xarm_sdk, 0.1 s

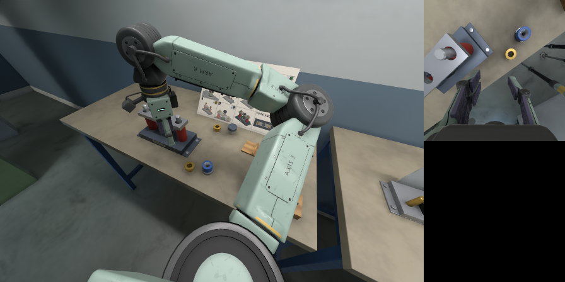R 543 211 155, 1 1 -100, -84 -55 -1, 56. Base. Head 10 46. Camera 236 14 470, 69 12 -72, 17 -99 0
arm.set_servo_cartesian([543.0, 210.7, 155.3, -179.4, 0.3, -56.7])
arm.set_gripper_position(395)
base.move(0.0, 0.0, 0.0)
head.move(9.8, 45.8)

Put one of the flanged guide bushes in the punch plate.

arm.set_servo_cartesian([528.9, 180.9, 143.3, -180.1, 0.1, -47.2])
base.move(-0.1, -0.1, 0.0)
